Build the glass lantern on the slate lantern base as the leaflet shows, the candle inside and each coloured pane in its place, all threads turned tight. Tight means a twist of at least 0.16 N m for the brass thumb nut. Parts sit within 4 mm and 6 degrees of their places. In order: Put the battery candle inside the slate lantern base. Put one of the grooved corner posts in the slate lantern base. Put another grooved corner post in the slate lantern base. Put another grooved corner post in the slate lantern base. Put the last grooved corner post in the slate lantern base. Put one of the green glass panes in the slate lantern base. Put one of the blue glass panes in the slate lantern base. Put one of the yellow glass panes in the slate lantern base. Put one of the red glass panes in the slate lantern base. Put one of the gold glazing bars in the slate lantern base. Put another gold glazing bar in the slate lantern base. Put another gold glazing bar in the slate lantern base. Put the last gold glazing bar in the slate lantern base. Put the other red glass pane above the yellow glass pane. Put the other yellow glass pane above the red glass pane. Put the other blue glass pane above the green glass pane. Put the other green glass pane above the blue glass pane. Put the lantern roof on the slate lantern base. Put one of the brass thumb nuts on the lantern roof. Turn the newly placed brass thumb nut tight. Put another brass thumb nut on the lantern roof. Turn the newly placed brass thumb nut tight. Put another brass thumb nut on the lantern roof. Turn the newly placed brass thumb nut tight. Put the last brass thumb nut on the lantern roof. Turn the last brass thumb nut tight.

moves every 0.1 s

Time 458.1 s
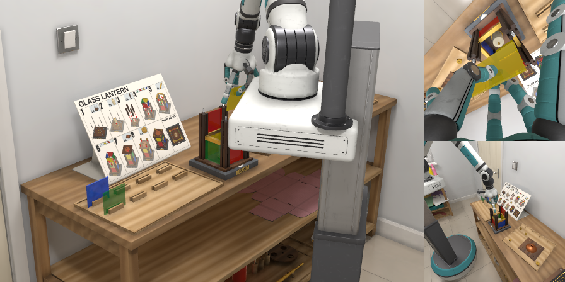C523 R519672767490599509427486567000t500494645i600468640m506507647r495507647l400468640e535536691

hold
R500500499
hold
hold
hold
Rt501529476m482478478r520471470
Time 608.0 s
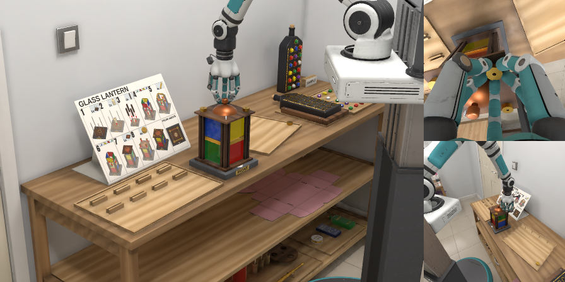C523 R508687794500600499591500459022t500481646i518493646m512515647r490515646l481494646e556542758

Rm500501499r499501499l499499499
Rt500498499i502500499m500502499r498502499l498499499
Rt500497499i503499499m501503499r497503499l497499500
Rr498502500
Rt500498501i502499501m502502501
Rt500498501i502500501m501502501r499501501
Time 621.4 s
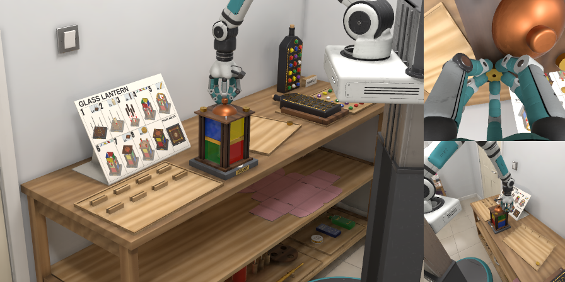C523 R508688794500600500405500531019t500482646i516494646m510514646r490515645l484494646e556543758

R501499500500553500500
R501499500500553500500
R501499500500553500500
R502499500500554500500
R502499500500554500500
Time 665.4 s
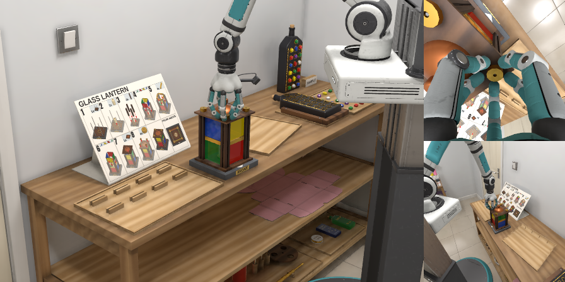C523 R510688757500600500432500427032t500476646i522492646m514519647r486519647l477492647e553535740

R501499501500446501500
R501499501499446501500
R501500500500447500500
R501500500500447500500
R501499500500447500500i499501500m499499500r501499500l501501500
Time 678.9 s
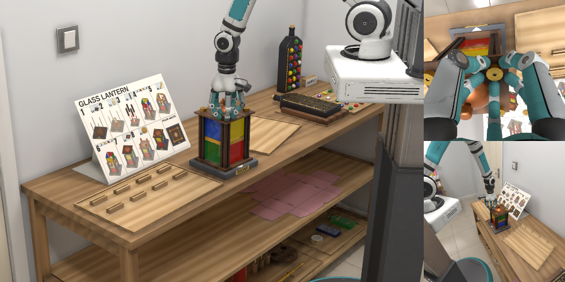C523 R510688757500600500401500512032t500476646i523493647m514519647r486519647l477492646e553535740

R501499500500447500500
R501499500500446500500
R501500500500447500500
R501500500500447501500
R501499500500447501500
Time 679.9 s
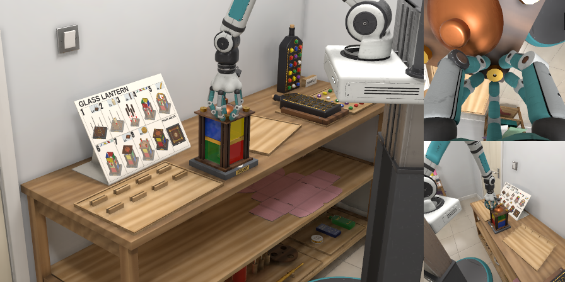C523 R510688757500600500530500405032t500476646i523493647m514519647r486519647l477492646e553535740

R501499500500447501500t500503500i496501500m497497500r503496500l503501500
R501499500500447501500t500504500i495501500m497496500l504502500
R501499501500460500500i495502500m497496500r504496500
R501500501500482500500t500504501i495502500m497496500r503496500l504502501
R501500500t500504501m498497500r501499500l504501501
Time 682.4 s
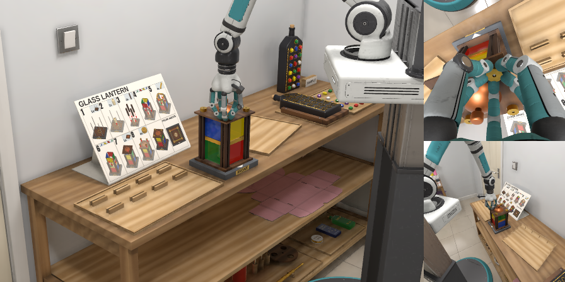C523 R510689757500600499417500556018t500483645i516494646m510513646r489513646l484495646e553535740

R501498501500550500500
R501498501500549500500i479512485
R501498501500549500500
R501498501500550500500
R501498501500537500500
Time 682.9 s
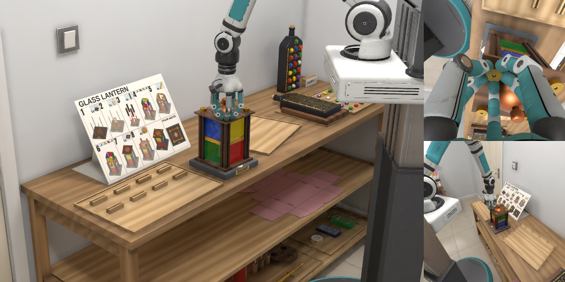C523 R510689757500600500493500600017t500483645i516494646m510513646r489513646l483495646e553535740

R501498501500517500500l521503487
hold
hold
R501498501500517500500
R501498501500533500500
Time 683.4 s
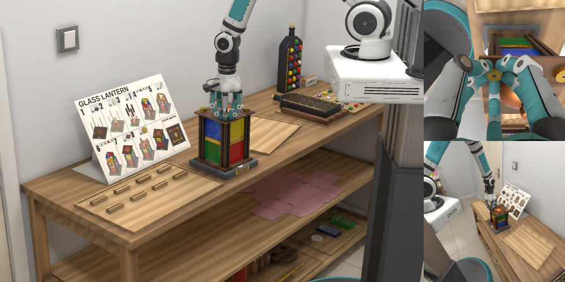C523 R510689757500600500518500598017t500483645i516494646m511512646r490514646l483495646e553535740

R501498501500539500500t500513492m484485486r514481485l521502487
R501498501500538500500
R500498501500524500500m482487486r512480485l521500487
R500497501500509500500
Rm481488487r510480486l522499487
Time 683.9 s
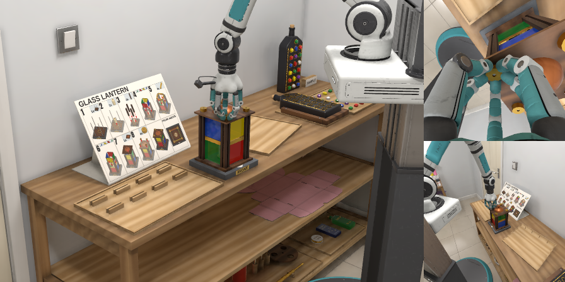C523 R510689757500600499557500582017t500483645i516496646m512511645r492514646l483496646e553535740

hold
R500498501500503500500m480489487r510479486
R500498501500520500500
R501497501500534500500
R501497501500526500500
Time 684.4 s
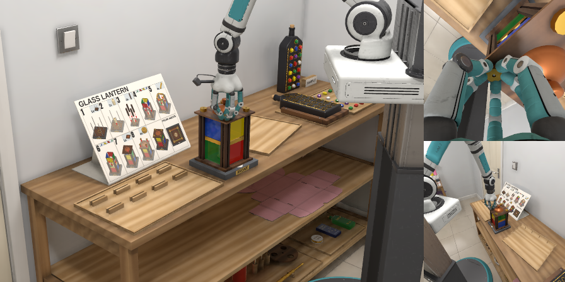C523 R510689757500600499579500561018t500483645i515495646m512511645r492515646l485491645e553535740

Rt501514492i479509486m479490487r509477485l519505488
hold
R501498501501501500500t501514492m478490487l518507489
hold
Rt501514492i480509486r508476484l519507488
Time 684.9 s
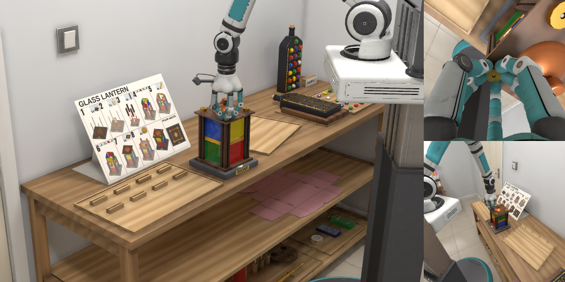C523 R510689757500600500582500558018t500483645i515495646m512511645r492515647l484492645e553535740

Rt501511494i485507490m486490490r507481488l515505491
R502497500t500504498i495503497m494497497r503493496l505502497
Rt500499500i501500500m500501500r501500500l501500500
R502496500m500501500r500501500l500499500
Rt500499500i501500500m500501500l500500499
R501496500m500501499r499500499l500500499
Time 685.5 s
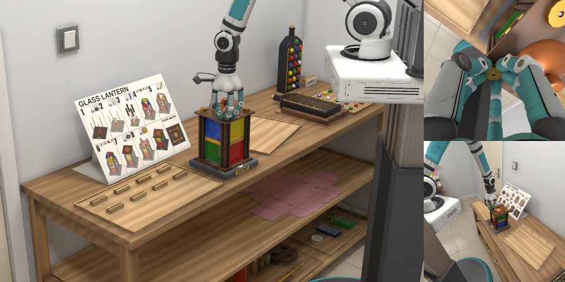C523 R510688757500600500582500557022t500480646i517494647m514512646r491517647l483491646e553535740

R501496500t500498499i502499499m501503499r498502499l498500499
Rt500497499i503499499l497499500
Rr498502500
Rt500499501i504499501m501504501r497502501l497501501
Rt500499501m500504501r497501500
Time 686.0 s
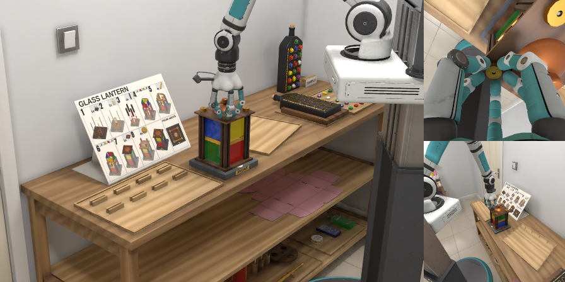C523 R510687757500600500582500557028t500477645i520493646m514515645r489519646l480490646e554534740

R501498500i503499501r497501500l498502501
R501491500m500502501
R501484501
R501479501t500499500l499500500
R502479500t500498500i502500500m501502500r499501500l497500500
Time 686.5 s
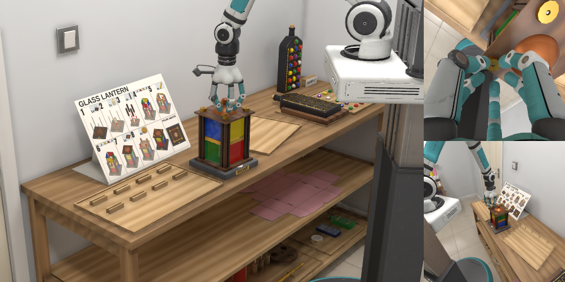C523 R510681758500600500582500557032t500476646i523492647m515519647r486520646l478492647e557531738

R508482498t500494500i505499500m503505500r497504500l494499500
R515485496t500491500i508498500m505508500r495507500l491498500
R524483494t500489500i510497500m506509500r493509500l490497500
R532479492t500489500i511496500m507510500r493509500l489496500
R538475490t500489500i512496500m507510500r493510500l489496500
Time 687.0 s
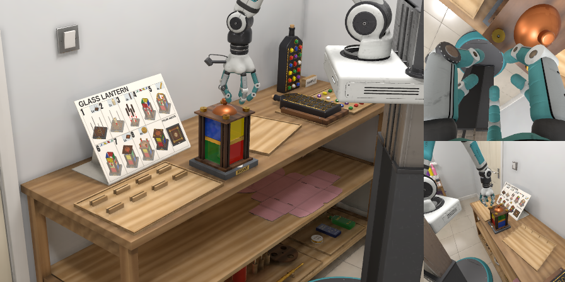C523 R521670754500600500582500558058t500462646i535489647m522530646r479530646l465489646e569522734

R541474489t500489500i512496500m507510500r493510500l489496500
R538477490t500491500i509497500m505508500r494508500l491497500
R532481492
R524487494
R517492496
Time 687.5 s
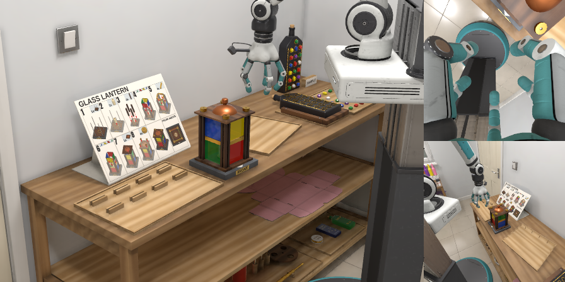C523 R538660750500600500582500557080t500452646i545485647m528539646r472539646l455485647e588513727

R509496499
hold
hold
hold
hold
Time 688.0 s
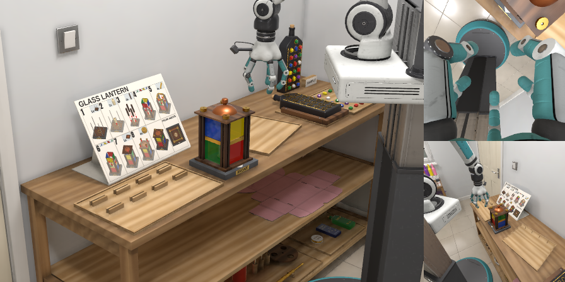C523 R540660750500600500582500557080t500452646i545485647m528539646r472539646l455485647e590512726

hold
hold
hold
hold
hold
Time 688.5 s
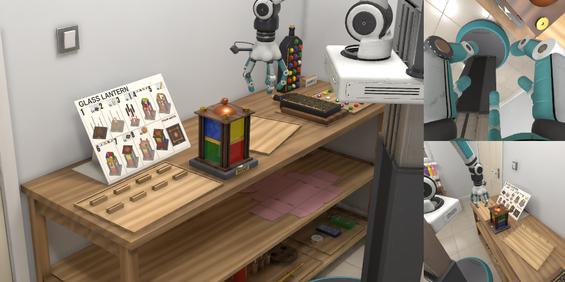C523 R540660750500600500582500557080t500452646i545485647m528539646r472539646l455485647e590512726

done
